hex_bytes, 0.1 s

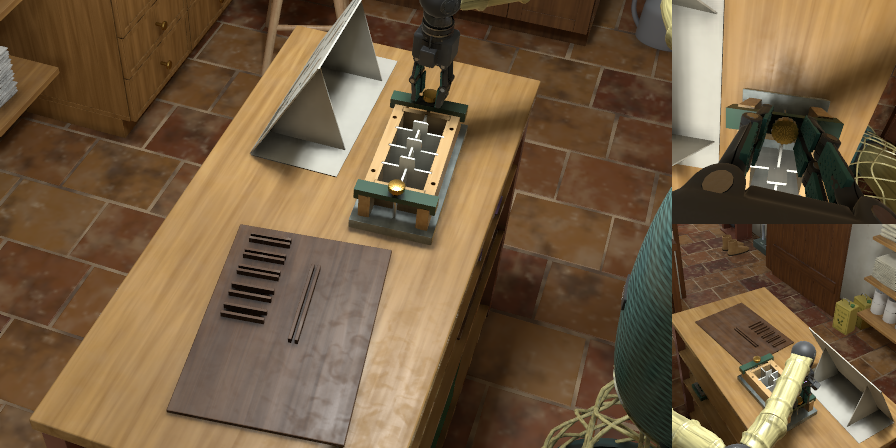R 220 1296 1651, -1 100 0, 90 1 -43, 39. Camera 1415, 1 72 70, 100 -2 0

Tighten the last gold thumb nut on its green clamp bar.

80080080080880558BA5B
